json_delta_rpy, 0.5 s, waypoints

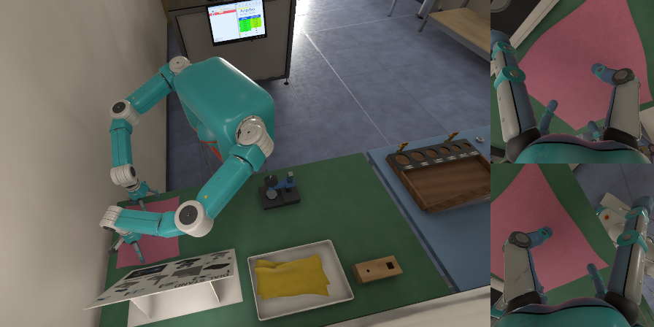R 475 6 66, 1 0 -100, -96 29 -1, 77, tips 0 -45 123, 93 0 111, 0 45 123, -92 0 112. L 556 165 68, 0 -1 -100, 95 -30 0, 76, tips 0 45 123, 95 0 110, 0 -45 123, -96 0 108. Base. Camera 341 692 980, -30 -50 -81, -81 59 -7

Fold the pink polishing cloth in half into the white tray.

{"right": {"position": {"x": -1.6, "y": -0.7, "z": -53.5}, "rotation": {"roll": 0.0, "pitch": 0.1, "yaw": -0.5}, "thumb": {"thumb_x": 0.0, "thumb_y": -0.4, "thumb_z": 0.0}, "index": {"index_x": 2.8, "index_y": 0.0, "index_z": -2.7}, "middle": {"middle_x": 0.0, "middle_y": 0.2, "middle_z": -0.2}, "ring": {"ring_x": -3.9, "ring_y": 0.0, "ring_z": -3.9}}, "left": {"position": {"x": -4.2, "y": 0.9, "z": -54.2}, "rotation": {"roll": 0.0, "pitch": 0.0, "yaw": -0.5}, "thumb": {"thumb_x": 0.0, "thumb_y": 0.5, "thumb_z": 0.0}, "index": {"index_x": 1.2, "index_y": 0.0, "index_z": -0.7}, "middle": {"middle_x": 0.0, "middle_y": -0.5, "middle_z": 0.1}, "ring": {"ring_x": 0.4, "ring_y": 0.0, "ring_z": 0.0}}, "base": {"forward": -0.1, "left": 0.0, "turn_left": 0.0}}
